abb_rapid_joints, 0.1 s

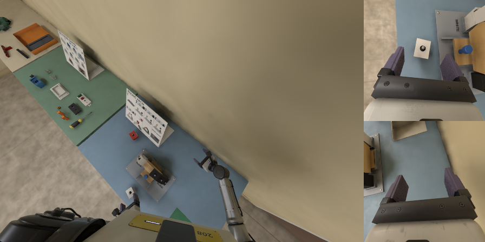R joints -19 10 -14 95 58 -39 110, 323 -98 960, 48 66 -58, 81 -59 0, 80. L joints -19 39 -85 91 -46 -96 -24, -20 302 911, 52 55 -65, 75 -66 4, 80. Torso joints 679. Base. Head 10 68. Camera 216 10 1803, 37 7 -93, 17 -98 0
T_ROB_R: MoveAbsJ [-19.3,10.2,-14.5,95.5,57.8,-39.3,110.0], vmax, fine, tool0;
T_ROB_R: g_MoveTo 79.7;
T_ROB_L: MoveAbsJ [-19.4,38.7,-85.4,91.0,-46.3,-96.4,-24.0], vmax, fine, tool0;
T_ROB_L: g_MoveTo 79.6;
Set_torso [679.0];
Set_base [0.0,0.0,0.0];
Set_head [10.0,68.0];

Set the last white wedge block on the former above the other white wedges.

T_ROB_L: MoveAbsJ [-17.7,37.7,-87.3,87.5,-45.9,-96.1,-25.3], vmax, fine, tool0;
